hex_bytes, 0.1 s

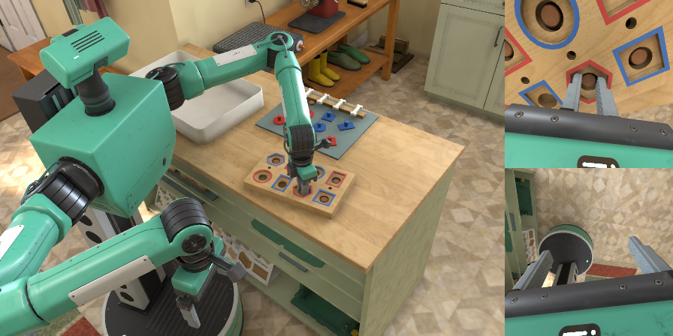R -162 749 455, 0 100 0, -39 0 -92, 110. L 59 1021 985, 0 100 0, 35 0 -94, 21. Base. Camera 1882, -7 68 73, 99 10 0

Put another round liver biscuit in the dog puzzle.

8008008008008008000008177D979A800800800C5E800800800
